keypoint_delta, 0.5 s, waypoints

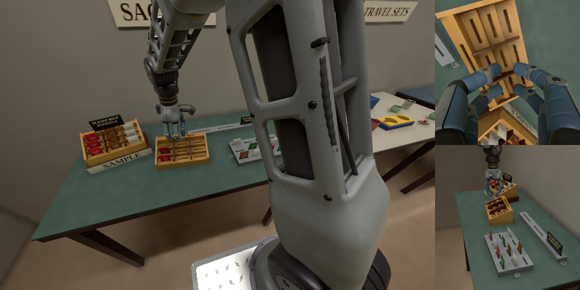R -167 378 469, -1 100 2, -10 2 -99, 16, tips 18 -16 146, 18 16 146, -18 16 147, -18 -16 147. Camera 527, 0 68 74, 100 0 0

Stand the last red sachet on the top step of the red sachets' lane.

R615499507529500483478500513t500500500i500500500m500500500r500500500
